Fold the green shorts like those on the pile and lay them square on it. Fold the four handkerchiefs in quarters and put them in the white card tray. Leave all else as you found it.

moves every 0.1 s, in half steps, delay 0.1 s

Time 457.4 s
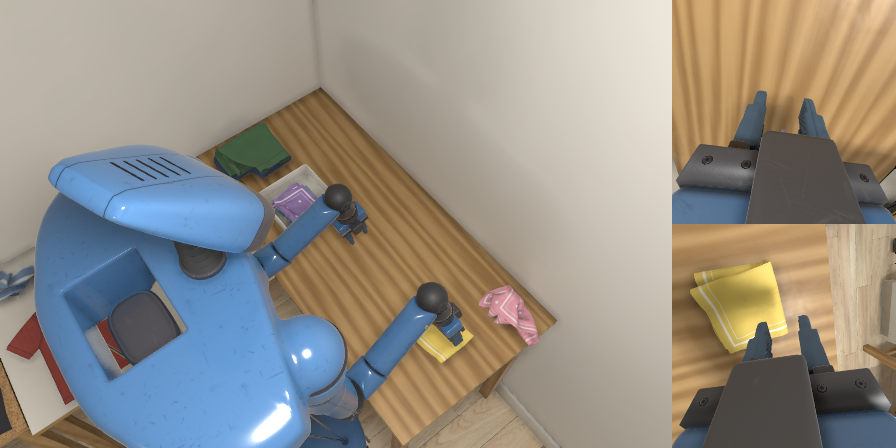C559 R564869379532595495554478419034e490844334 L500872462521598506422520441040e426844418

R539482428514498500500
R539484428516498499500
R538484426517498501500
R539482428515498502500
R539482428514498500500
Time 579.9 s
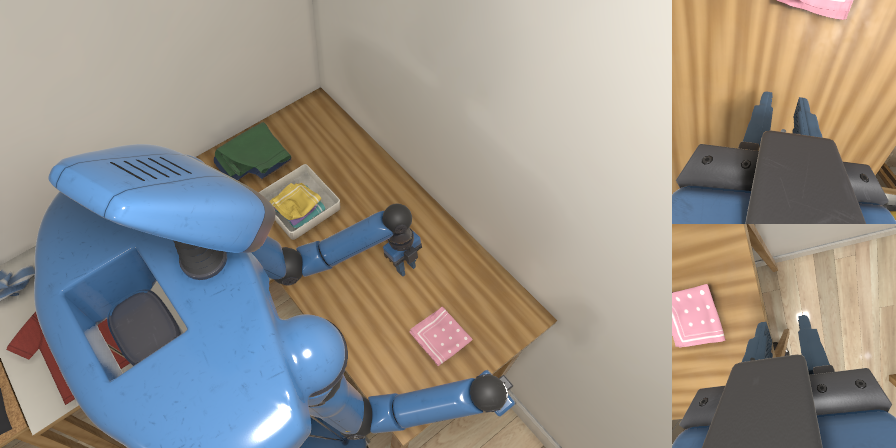C559 R584861341529592524557503418034e496843324 L533866432516598489420506441028e453836419

L432502565505498492500
L434502563505498492500
L434502563503496493500
L432504565503496493500
L429504559505498492500
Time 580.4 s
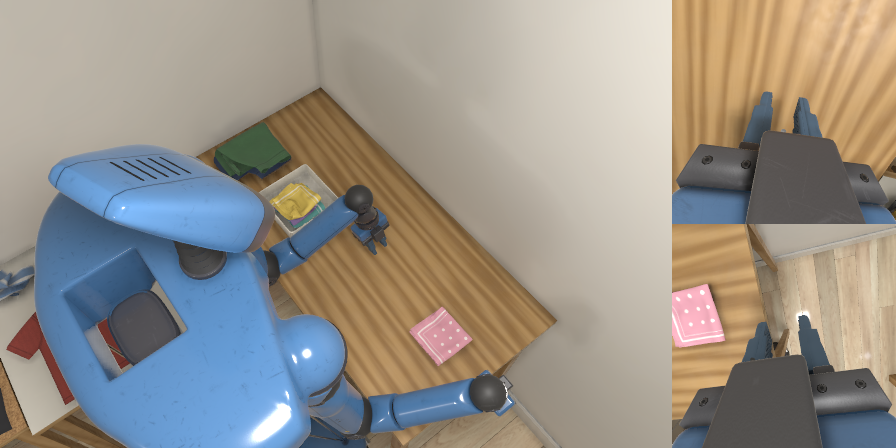C559 R584861341529592524557503418034e496843324 L513867451523597492422514439028e436841421

L427504556506498494500
L423504554505498497500
L421504550505498497500
L420506549506498494500
L421506550507498496500
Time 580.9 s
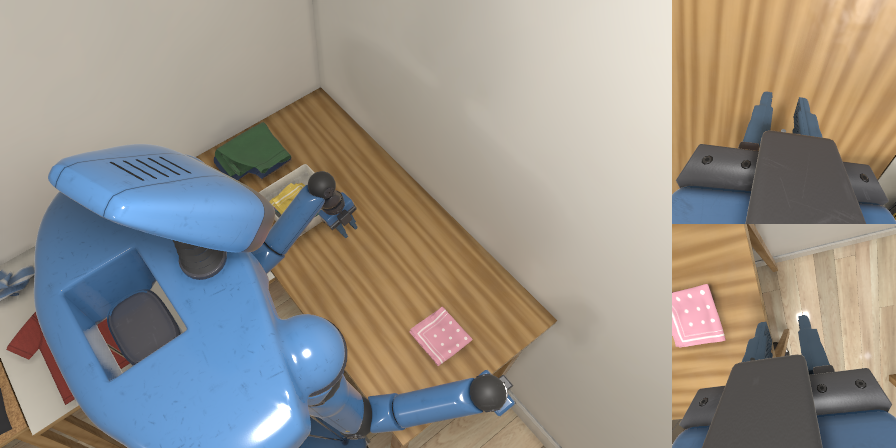C559 R584861341529592524557503418034e496843324 L492868466529596497424521438028e423844418

L421504550507498496500
L421504550505498497500
L421506550505498497500
L422506552507498496500
L422504552507498496500
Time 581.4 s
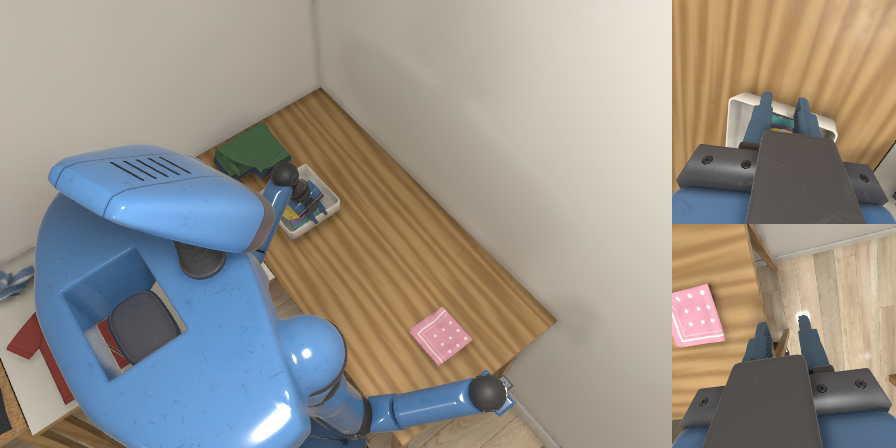C559 R584861341529592524557503418034e496843324 L470870480534594502426528438028e416845414

L421504550505498497500
L421508550502498496500
L422510549501500494500
L421514548497500495500
L425518546492500495500
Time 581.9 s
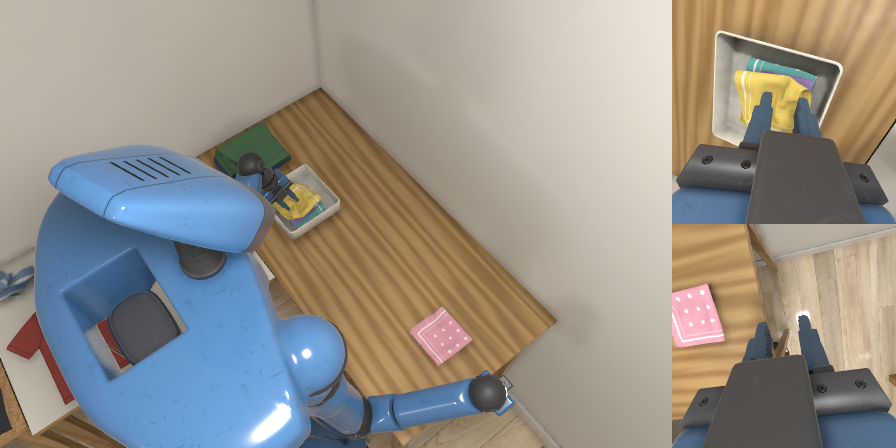C559 R584861341529592524557503418034e496843324 L447872494539592505429534439028e415845416

L440516536492500495500
L458510524
L477506512497500499500
hold
hold
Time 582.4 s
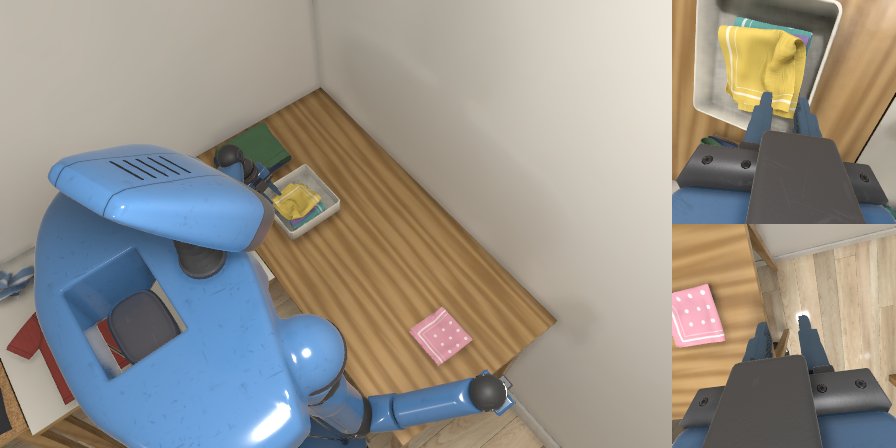C559 R584861341529592524557503418034e496843324 L435875501542591500430533437028e413844424

hold
hold
hold
L499504503500500504500
L502510506502500511500
L501516509501502516500
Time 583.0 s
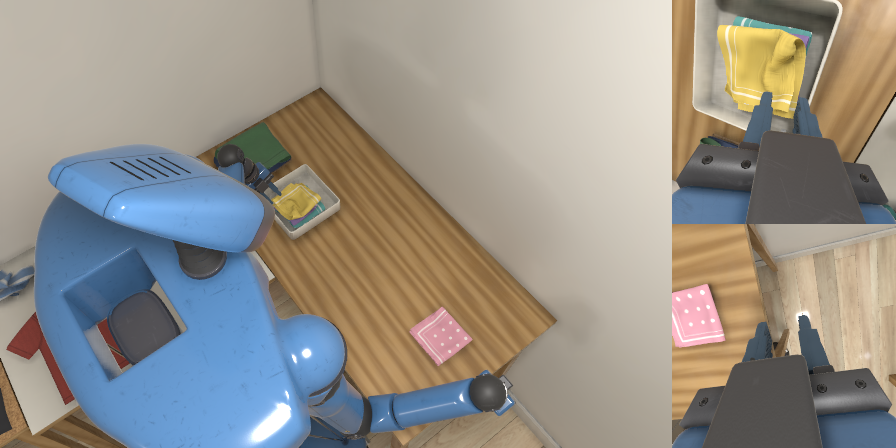C559 R584861341529592524557503418034e496843324 L435875502541591500429532437028e413844425

L502522511500504519500
L502524511501504521500
L502524506502502518500
L502524503501502513500
L501524502500502512500
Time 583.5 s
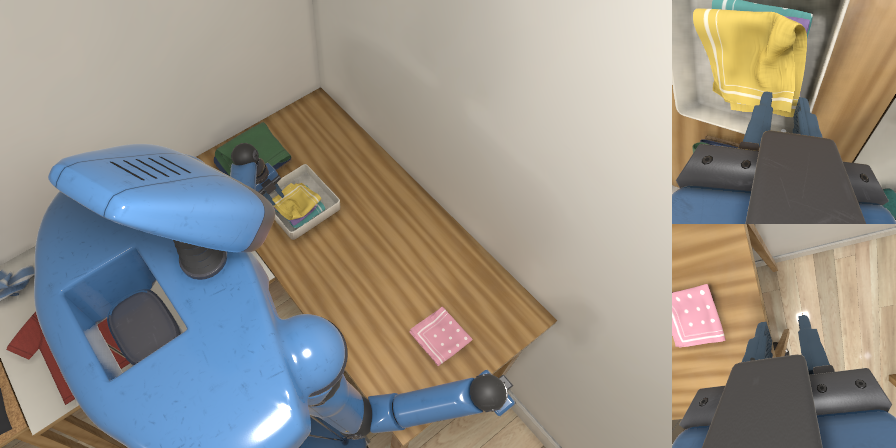C559 R584861341529592524557503418034e496843324 L436881504525597500423520439028e415843426

L501520502501500509500
L503514501500500507500
hold
L500502500
hold
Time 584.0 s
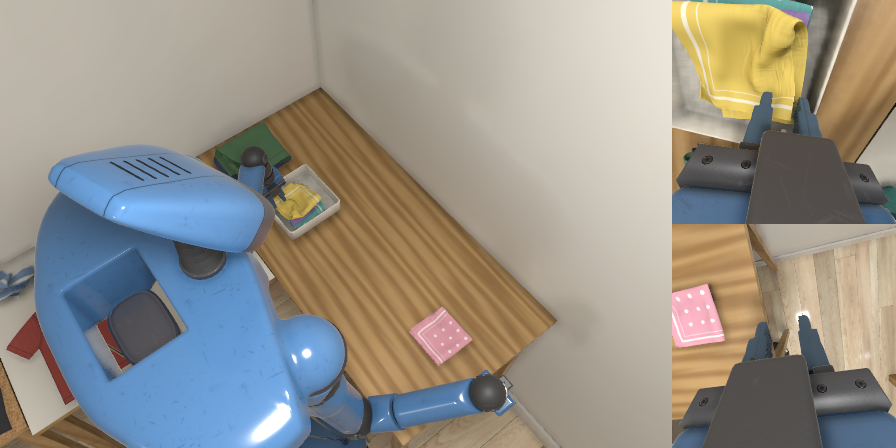C559 R584861341529592524557503418034e496843324 L436886504517598500421514440028e416843427

hold
L500498500500500500472
L499498498
L496500498
L492500495
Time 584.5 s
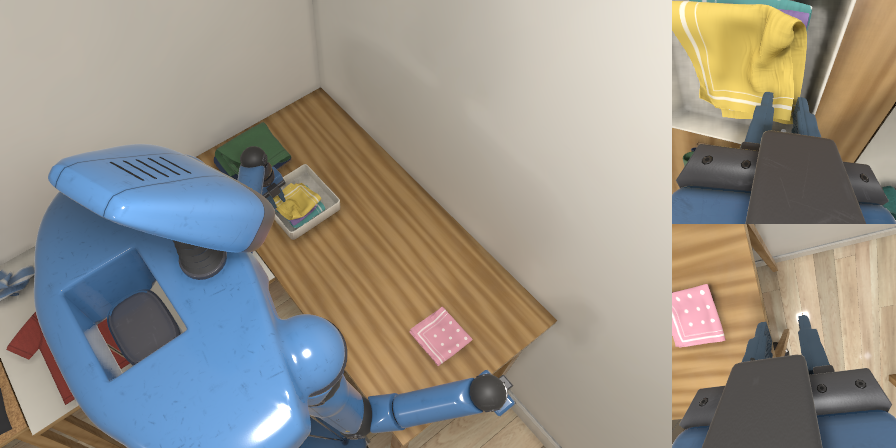C559 R584861341529592524557503418034e496843324 L436886504517598500421514440018e416843426

L492498495
L495498496
L496498498
L496498498
hold
